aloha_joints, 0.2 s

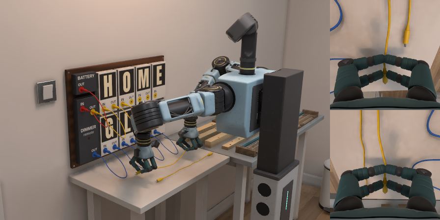R joints 100 16 -125 113 86 -56 92, 353 -29 36, 2 2 -100, 100 6 2, 0, tips 19 -4 106, 19 6 107, -19 10 106, -19 -10 106. L joints 85 78 -112 125 72 -69 47, 354 299 35, 0 0 -100, -100 7 0, 0, tips 19 4 107, 19 -6 107, -19 -10 106, -19 10 106. Torso joints 704. Base. Camera -667 1423 741, 61 -75 -27, -78 -63 1
[1.482, 1.357, -1.955, 2.186, 1.265, -1.201, 0.819, 0.00, 0.019, 0.004, 0.107, 0.019, -0.006, 0.107, -0.019, -0.010, 0.106, -0.019, 0.010, 0.106, 1.745, 0.281, -2.174, 1.964, 1.493, -0.981, 1.602, 0.00, 0.019, -0.004, 0.106, 0.019, 0.006, 0.107, -0.019, 0.010, 0.106, -0.019, -0.010, 0.106, 0.704, 0.000, 0.000, 0.000]

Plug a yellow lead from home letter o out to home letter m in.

[1.532, 1.335, -1.915, 2.271, 1.308, -1.289, 0.731, 0.00, 0.019, -0.009, 0.095, 0.019, 0.013, 0.086, -0.019, 0.009, 0.088, -0.019, -0.010, 0.087, 1.835, 0.351, -2.162, 2.092, 1.467, -0.961, 1.491, 0.00, 0.019, 0.008, 0.094, 0.019, -0.013, 0.086, -0.019, -0.010, 0.087, -0.019, 0.009, 0.087, 0.704, 0.000, 0.000, 0.000]
